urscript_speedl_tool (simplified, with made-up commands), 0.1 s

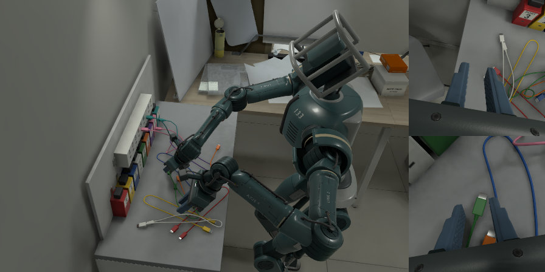R -122 1134 1118, -43 82 38, 66 0 75, 33. L -51 915 740, -56 82 7, 13 0 99, 22. Base. Camera 1175, 1 65 76, 100 -2 0

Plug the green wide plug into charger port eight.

right: speedl(in_tool([-0.021, 0.004, 0.072, 0.00, 0.00, 0.00]), a=5)
right: rq_move(178)
left: speedl(in_tool([0.000, 0.000, 0.000, 0.00, 0.00, 0.00]), a=5)
left: rq_move(204)
set_base([0.000, 0.000, 0.00])
